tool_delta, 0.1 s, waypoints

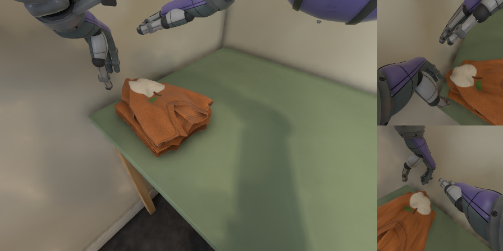R -30 166 383, -14 99 10, -80 -17 58, 30, tips 55 104 74, 27 144 97, 4 153 102, -17 145 98. L -173 191 344, 0 100 0, 12 0 -99, 54, tips 15 -11 125, 21 -80 125, 4 -80 125, -12 -81 121. Base. Head 6 46. Camera 1123, 0 72 70, 100 0 0

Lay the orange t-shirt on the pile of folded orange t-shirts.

R500500500500500500499t499500500i501499501m500500500r500500501 L500500500500500500492t500497500i500502500m500501500r500500500 B500500500 E499500
